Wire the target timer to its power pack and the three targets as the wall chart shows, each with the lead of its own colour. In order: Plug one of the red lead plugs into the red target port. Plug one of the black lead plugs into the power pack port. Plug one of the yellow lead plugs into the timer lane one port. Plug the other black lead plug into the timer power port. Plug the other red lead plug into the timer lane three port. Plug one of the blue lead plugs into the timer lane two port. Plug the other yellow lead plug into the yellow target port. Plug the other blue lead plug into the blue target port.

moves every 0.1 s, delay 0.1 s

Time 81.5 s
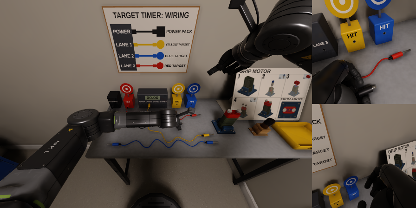C542 R552544343461583540572501570015t517526606i517568607m506544574r490540566l479539559e618537278 L533627345542591499509494401014t517474607i517433608m506457574r490460566l479461560e436579308 E500538

L499505499i500499500
L499498499
hold
Li499499501
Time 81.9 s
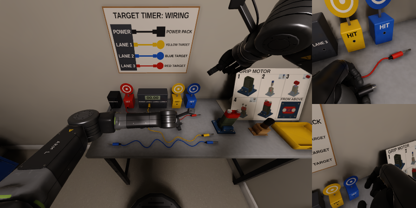C542 R552544343461583540572501570015t517526606i517568607m506544574r490540566l479539559e619537278 L533627345542591499509495401014t517474607i518433607m506457574r490460566l479461560e436579308 E500538

hold
L499499499
Li500499501
L499500499t500495500i500505501
L499502499i501505500
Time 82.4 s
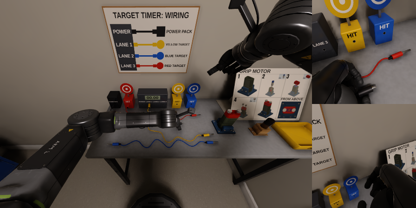C542 R552544343461583540572501570015t517526606i517568607m506544574r490540566l479539559e618537278 L533627345542591499509495401014t517474607i517432608m506457574r490460566l479461560e436579308 E500538

L499502499500500499500i501506500
L500502498i501506500
Lt500499500i500505500
Lt500498500i500506500
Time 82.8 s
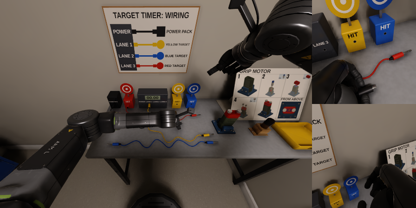C542 R552544343461583540572501570015t517526606i517568607m506544574r490540566l479539559e619537278 L533627345543590499509495401007t517469607i518437608m506457574r490460566l479461560e436579308 E500538

Lt500497500i500506500
Lt501497500
Lt500501499i500501499
Lt501497498i501505497m500500499r500500499l500500499
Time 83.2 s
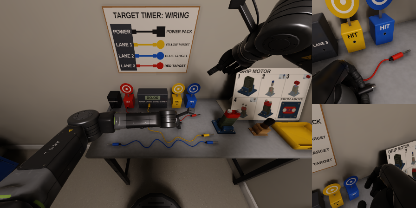C542 R552544343461583540572501570015t517526606i517568607m506544574r490540566l479539559e619537278 L533627345543590500509495401003t517467607i518441609m506457574r490460566l479461560e436579308 E500538

Lt501493496i502509495m500500497r500500497l501500497
Lt501491496i502511495m500500497
L500498497m500500497r500500497l501499497
L499494497t501492496m500500497r500500497
